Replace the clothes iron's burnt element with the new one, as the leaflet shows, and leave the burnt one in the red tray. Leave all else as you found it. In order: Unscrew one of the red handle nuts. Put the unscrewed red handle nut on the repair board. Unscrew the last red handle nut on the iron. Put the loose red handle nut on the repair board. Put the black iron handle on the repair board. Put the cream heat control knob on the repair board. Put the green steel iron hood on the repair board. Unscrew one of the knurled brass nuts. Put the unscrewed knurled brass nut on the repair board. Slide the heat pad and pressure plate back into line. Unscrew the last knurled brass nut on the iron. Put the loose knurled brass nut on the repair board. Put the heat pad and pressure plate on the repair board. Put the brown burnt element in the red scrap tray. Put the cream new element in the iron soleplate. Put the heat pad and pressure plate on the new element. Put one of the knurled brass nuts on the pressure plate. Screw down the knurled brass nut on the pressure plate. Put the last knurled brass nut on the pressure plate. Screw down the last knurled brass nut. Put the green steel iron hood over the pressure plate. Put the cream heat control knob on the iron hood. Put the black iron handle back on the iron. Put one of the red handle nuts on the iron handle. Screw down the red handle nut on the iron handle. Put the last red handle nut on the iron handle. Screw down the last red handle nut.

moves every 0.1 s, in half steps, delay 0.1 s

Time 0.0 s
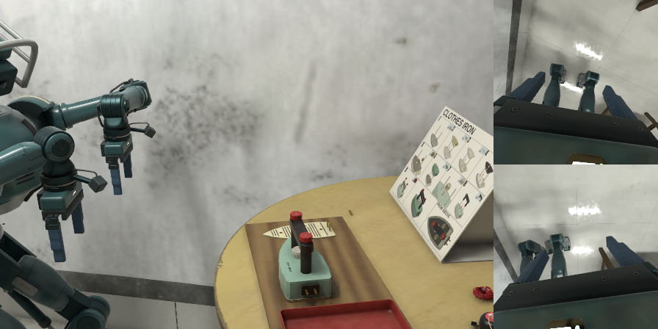C520 R405636508501600500497500400110e346599464 L411643605500600499498499400110e410599678

hold
R500496500 L500496500
R500484500e500484500 L500484500e500484500
R500468500e500466500 L500466500e500466500
R500454500e500456500 L500454500e500456500
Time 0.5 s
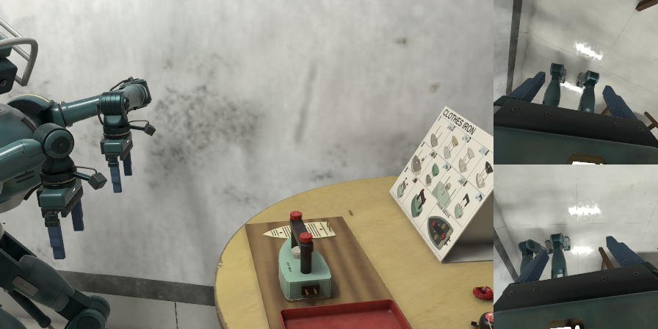C520 R405634508501600500497500400110e346597464 L411641605500600499498499400110e410597678

R500450500e501456502 L500450500e500454500
R500452500e501458502 L500452500e499456498
R500462500e500464500 L500462500e500464500
R500466500e500466500 L500468500e500466500
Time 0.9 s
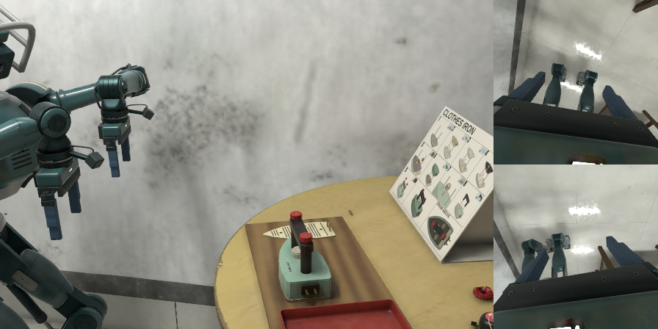C520 R405623508501600500497500400110e346588464 L411630605500600499498499400110e410587678

R500466500e500466500 L500468500e500466500
R500466500e500466500 L500466500e500466500
R500466500e500466500 L500466500e500466500
R500470500e500466500 L500470500e500468500
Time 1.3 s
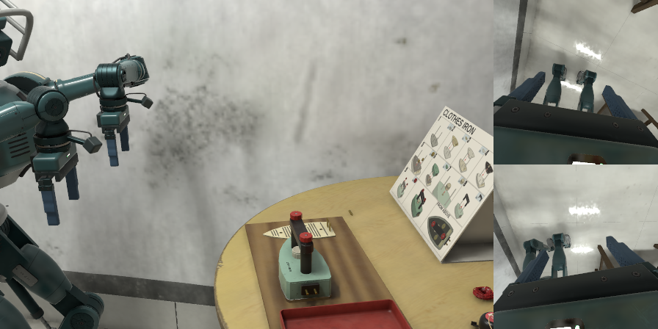C520 R405616508501600500497500400110e346580464 L411623605500600499498499400110e410580678

R500478500e499470498 L500478500e501472502
Re499484498
hold
hold
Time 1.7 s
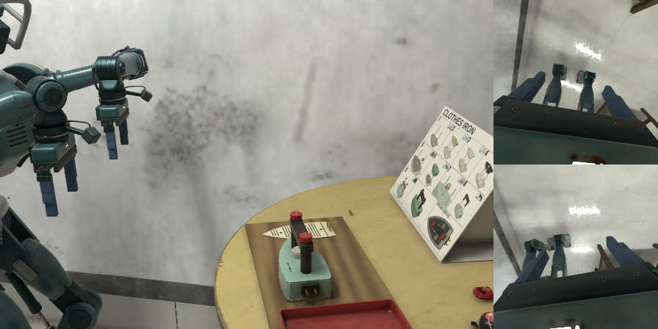C520 R405612508501600500497500400110e346574464 L411619605500600499498499400110e410574678

L500498500
hold
L500498509
L500500530
L498500556
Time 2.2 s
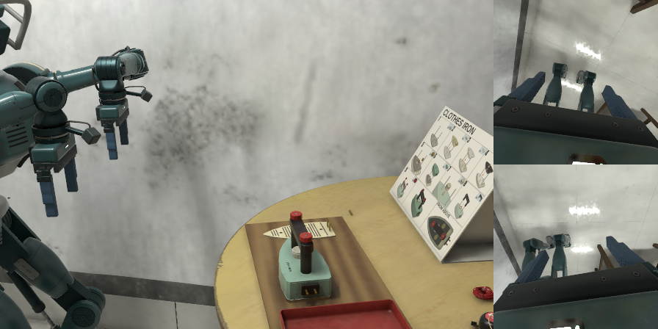C520 R405612508501600500497500400110e346575464 L411619605500600499498499400110e410574679

L498500581
L499500594
L499500598
L499498598
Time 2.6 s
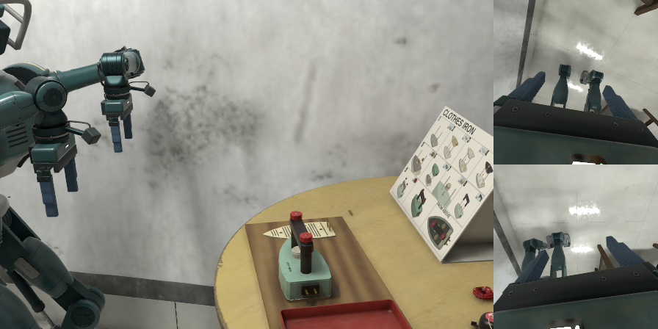C520 R405612508501600500497500400110e346575464 L411619621500600499498499400110e403577694

L499498598
L497500599e425506575
L497500599
L499500598
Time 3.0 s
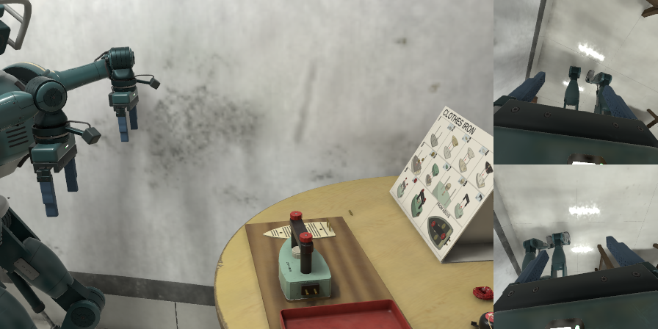C520 R405612508501600500497500400110e346575464 L410619643500600499498499400110e388580712

L498500597
L498500588503500501500
L499500569
L500500546
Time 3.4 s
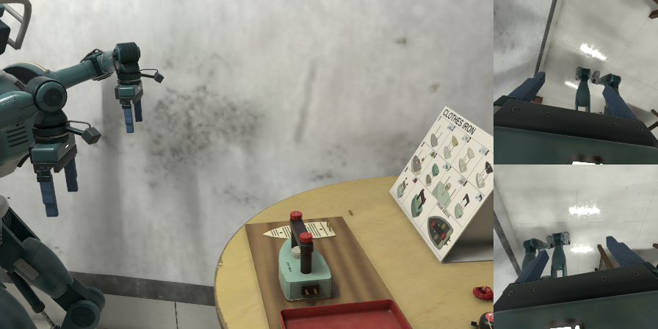C520 R405612508501600500497500400110e346574464 L410619664500600499498499400110e371583724

L500500521
hold
hold
hold
R501500502
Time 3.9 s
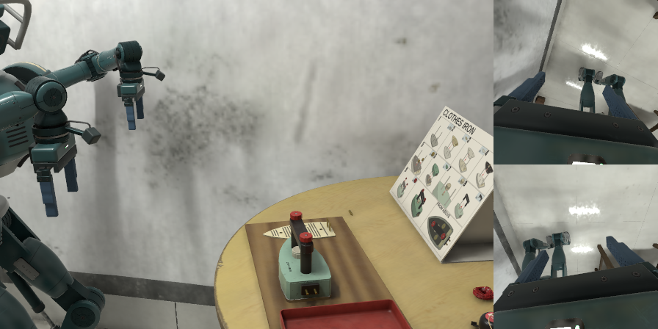C520 R405612508501600500497500400110e346574464 L410619670500600500498500400110e366584726

R501500506502500499500
R502500512506502499500
R503500519509504500500
R505500527511504499500
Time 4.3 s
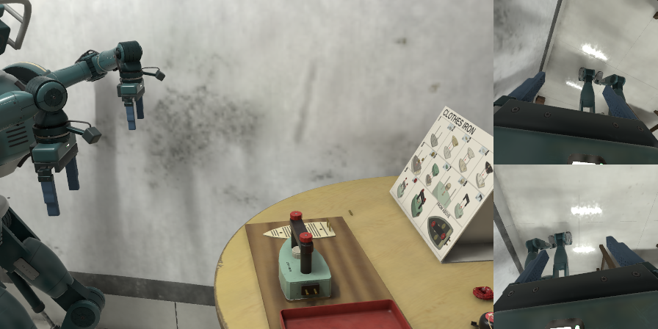C520 R406612510501600503496503400110e346574464 L410619669500600500498500400110e366584726

R507500535515506499500
R507500542520508498500
R508498548522510499500
R508494557525512500500
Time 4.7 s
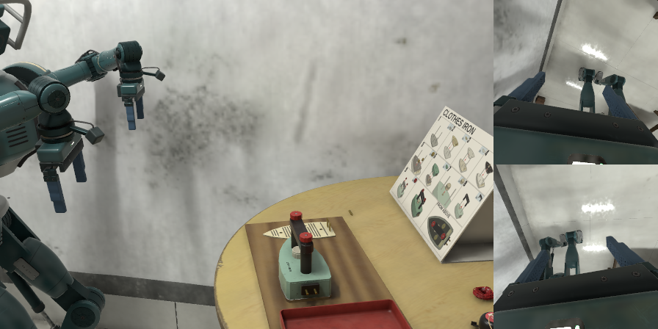C520 R407612518503599515491515402110e348574464 L410619669500600500498500400110e366584726

R509490563530514502500
R509486568533516502500e506492503
R511482574535518506500e509488504
R511476578538520507500e512490505
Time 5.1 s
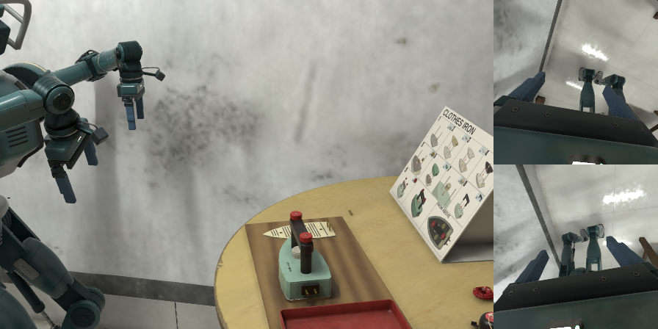C520 R409610532504593536480537409110e350572465 L410619669500600500498500400110e366584726

R513468582541524509500e512492505
R515462583546528514500e512494505
R518456584548530517500e515494506
R522448582548532522500
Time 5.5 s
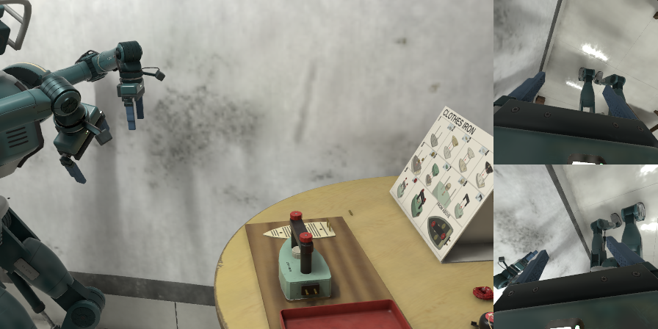C520 R413603550507577563461560430110e353570466 L410619669500600500498500400110e366584726

R524442578551534527500
R530436572553538530500
R538432566556542536500
R545432558556544540500e518492508
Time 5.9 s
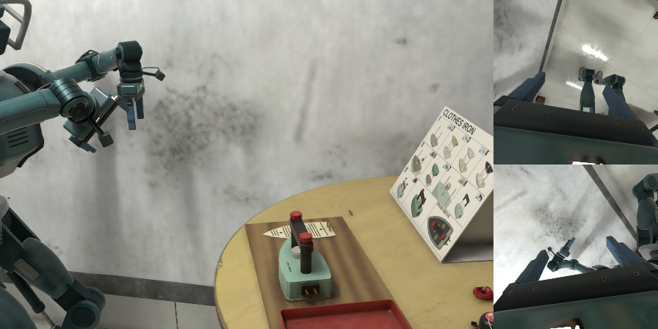C520 R419590567514550585433568470110e357569468 L410619669500600500498500400110e366584726

R554434546556544545500e519490510
R564438534556546549500e522494511
R572446520557548555500e524498510
R579456507558550560500
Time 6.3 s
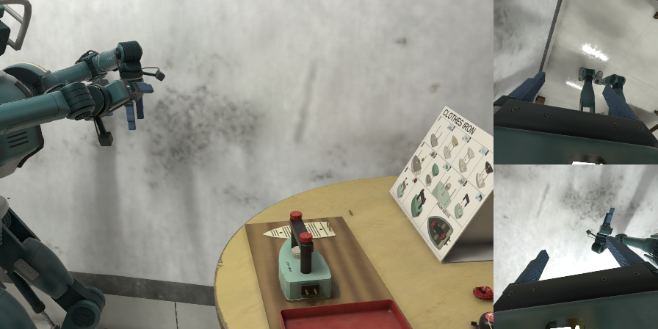C520 R431576576532520593412542522110e361567470 L410619669500600500498500400110e366584726

R584472495557552563500 L500500500
R587490485558556569500
R588508473559558575500
R584526461565560581500
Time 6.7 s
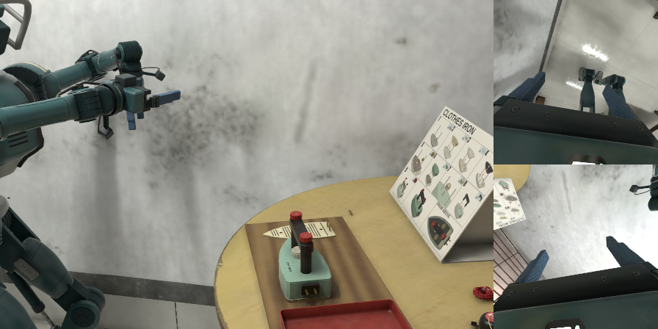C520 R449571574562505578424479561110e367566473 L410619669500600500498500400110e366584726

R575544457570560587500
R559556459572558586500
R543558465571556580500e528500519
R526554472569552572500e527498520
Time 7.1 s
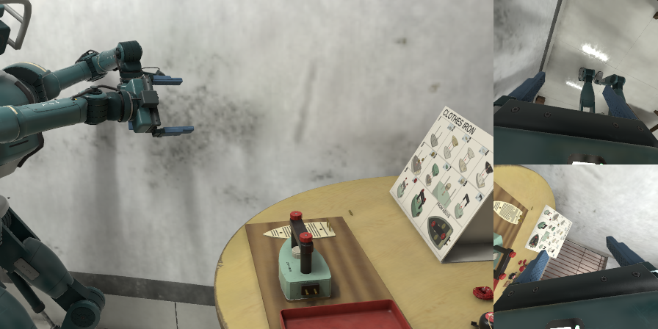C520 R464581566584518551487416552110e374567476 L410619669500600500498500400110e366584726

R515550478569550565500e523496517
R509546484569550560500e523498517
R503542489567550557500e521498518
R496542493564550554500e520500516
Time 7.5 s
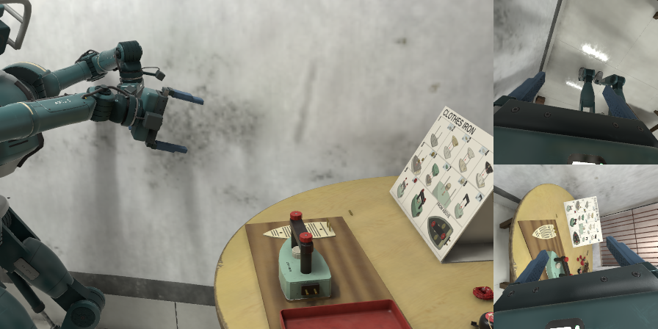C520 R467591561587538532541409496110e379566480 L410619669500600500498500400110e366584726

R494540497561550549500e520500516
R490536499559552545500e519502515
R484538500557554546500e518500516
R480536502553554544500e518500516
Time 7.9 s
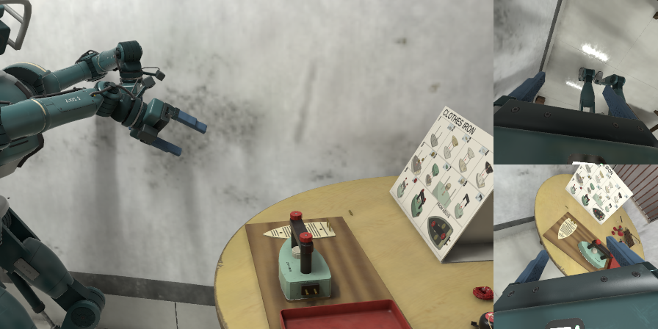C520 R465600561580556522556443440110e383567483 L410619669500600500498500400110e366584726

R477534503550556541500e517500514
R472534504547556540500e515500515
R469532506543556541500
R467530506539556538500
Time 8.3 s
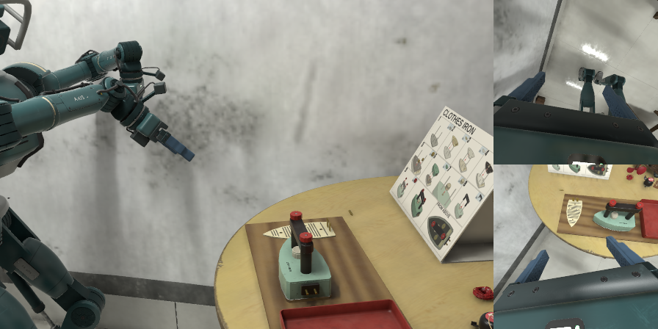C520 R460608561567572515534488407110e387567486 L410619669500600500498500400110e366584726

R465528507535556535500
R464526506531556536500
R463522507525554534500
R461520508523554533500
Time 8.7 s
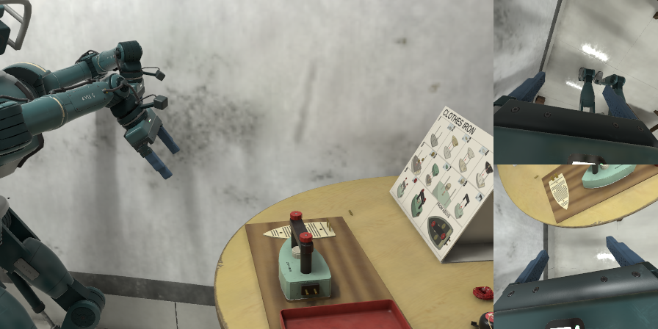C520 R452614563551585510491518402110e390568489 L410619669500600500498500400110e366584726

R463518507519552531500
R463516507515550528500
R463512507513546527500
R463510507512544526500
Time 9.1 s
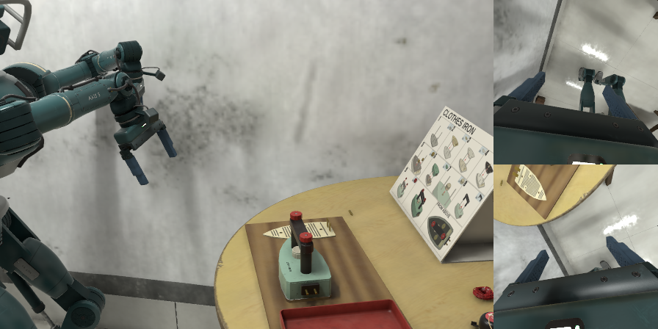C520 R444617564534594506450524417110e393568492 L410619669500600500498500400110e366584726

R464508506508542523500
R466506505505538522500
R469504506504536520500
R471504505502534517500e509508509
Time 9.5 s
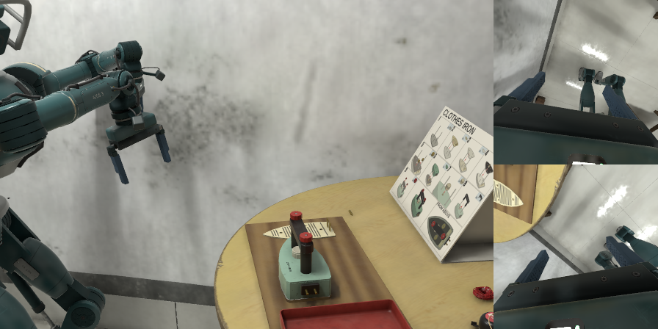C520 R436619566519598504423518438110e395568495 L410619669500600500498500400110e366584726

R472502504500530516500
R474500503500526516500
R479500503500524513500
R481500503499520510500
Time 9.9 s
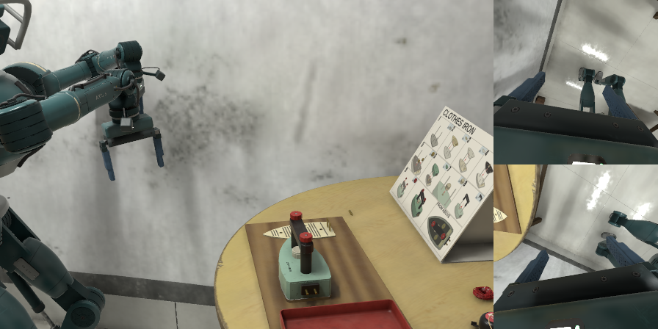C520 R430619567508600502410508457110e396569496 L410619669500600500498500400110e366584726

R483500502499516510500e506506506
R488498502499514507500e505508504
R491500500498510505500
R491500500498506505500
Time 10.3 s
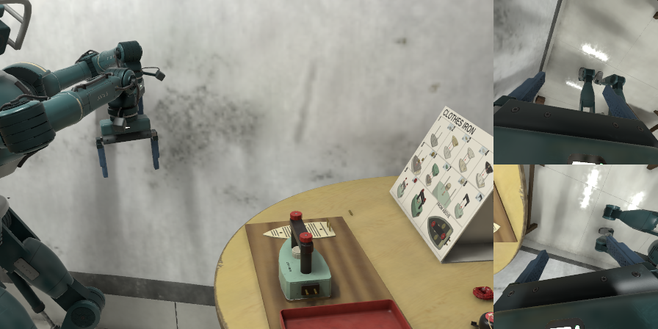C520 R427619567502600500405502469110e397570497 L410619669500600500498500400110e366584726

R494500501499504503500
hold
hold
hold
B503499501
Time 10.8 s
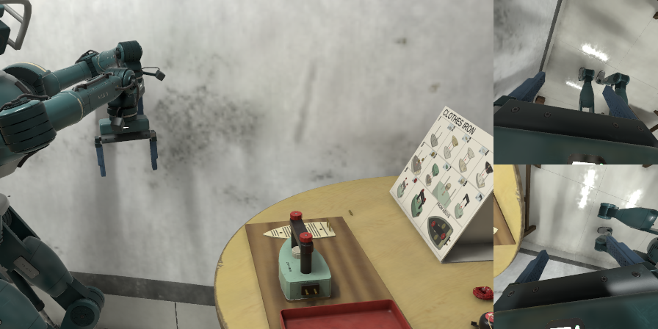C520 R426619567500600500404500471110e397570498 L410619669500600500498500400110e366584726

B509495502
B518491504
B527486505
B535482507
